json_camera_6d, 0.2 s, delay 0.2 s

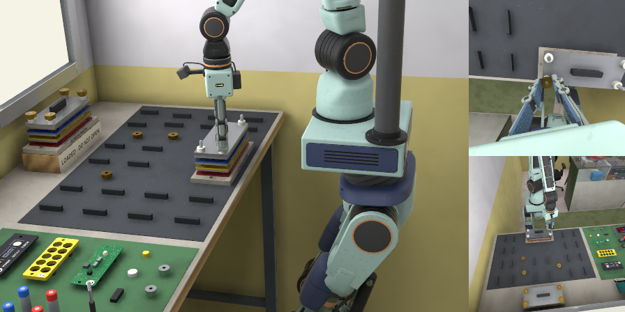R -29 -39 1712, 5 91 41, -8 -41 91, 26. Base. Camera 776, -5 -91 -41
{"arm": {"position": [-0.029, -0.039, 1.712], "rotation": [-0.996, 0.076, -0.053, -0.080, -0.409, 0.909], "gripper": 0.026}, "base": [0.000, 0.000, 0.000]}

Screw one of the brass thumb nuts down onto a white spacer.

{"arm": {"position": [-0.029, -0.041, 1.712], "rotation": [-0.999, 0.049, 0.004, -0.016, -0.413, 0.911], "gripper": 0.041}, "base": [0.000, 0.000, 0.000]}
